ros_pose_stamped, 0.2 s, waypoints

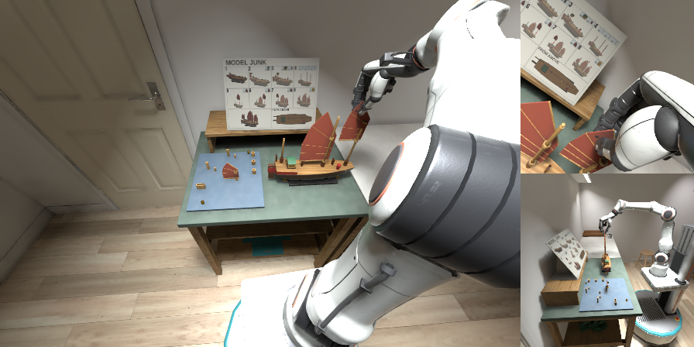R 558 -273 335, 12 1 -99, 99 -4 11, 0, tips 21 56 176, 33 74 177, 8 73 177, -14 61 80, -29 55 76. Base. Head -8 47. Camera 20 144 648, 67 -9 -73, -14 -99 0
pose: {position: {x: 0.5575, y: -0.2725, z: 0.3353}, orientation: {x: 0.719, y: 0.692, z: 0.043, w: 0.038}}
gripper: {position: 0.0000}
thumb: {thumb_x: 0.0210, thumb_y: 0.0562, thumb_z: 0.1756}
index: {index_x: 0.0329, index_y: 0.0738, index_z: 0.1775}
middle: {middle_x: 0.0077, middle_y: 0.0729, middle_z: 0.1771}
ring: {ring_x: -0.0140, ring_y: 0.0611, ring_z: 0.0805}
little: {little_x: -0.0292, little_y: 0.0547, little_z: 0.0756}
base: {forward: 0.0000, left: 0.0000, turn_left: 0.000}
head: {pan: -0.140, tilt: 0.822}

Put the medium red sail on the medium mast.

pose: {position: {x: 0.5573, y: -0.2726, z: 0.3212}, orientation: {x: 0.720, y: 0.692, z: 0.041, w: 0.036}}
gripper: {position: 0.0004}
thumb: {thumb_x: 0.0249, thumb_y: 0.0844, thumb_z: 0.1634}
index: {index_x: 0.0304, index_y: 0.0603, index_z: 0.1713}
middle: {middle_x: 0.0078, middle_y: 0.0590, middle_z: 0.1692}
ring: {ring_x: -0.0145, ring_y: 0.0607, ring_z: 0.0799}
little: {little_x: -0.0286, little_y: 0.0554, little_z: 0.0757}
base: {forward: 0.0000, left: -0.0002, turn_left: 0.000}
head: {pan: -0.139, tilt: 0.810}
